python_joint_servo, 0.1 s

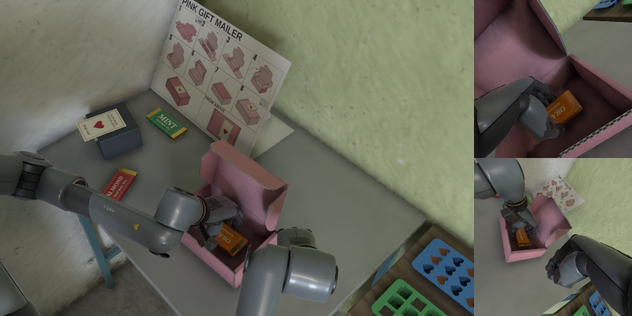R joints 11 41 -4 124 60 -82 -12, 524 -220 166, 4 4 -100, 69 72 6, 0, tips 15 42 122, 24 52 125, 6 53 124, -13 51 121. L joints 35 23 -63 99 5 -83 76, 541 -15 26, 0 0 -100, -100 -7 0, 48, tips 17 -15 123, 27 -80 125, 6 -80 125, -15 -78 121. Torso joints 669. Base. Camera 137 -507 1024, 44 49 -75, 74 -68 0
right.servo_j([0.186, 0.713, -0.074, 2.163, 1.042, -1.433, -0.208])
right.gripper.move(0.000)
right.move_thumb(0.015, 0.042, 0.122)
right.move_index(0.024, 0.052, 0.125)
right.move_middle(0.006, 0.053, 0.124)
right.move_ring(-0.013, 0.051, 0.121)
left.servo_j([0.610, 0.403, -1.102, 1.732, 0.095, -1.440, 1.335])
left.gripper.move(0.048)
left.move_thumb(0.017, -0.015, 0.123)
left.move_index(0.027, -0.080, 0.125)
left.move_middle(0.006, -0.080, 0.125)
left.move_ring(-0.015, -0.078, 0.121)
torso.move(0.669)
base.move(0.000, 0.000, 0.000)

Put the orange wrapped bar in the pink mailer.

right.move_thumb(0.017, 0.044, 0.122)
right.move_index(0.024, 0.051, 0.125)
right.move_ring(-0.013, 0.052, 0.121)
left.servo_j([0.607, 0.402, -1.105, 1.724, 0.092, -1.432, 1.337])
left.gripper.move(0.033)
left.move_thumb(0.019, -0.026, 0.122)
left.move_index(0.027, -0.073, 0.124)
left.move_middle(0.006, -0.077, 0.123)
left.move_ring(-0.015, -0.076, 0.120)
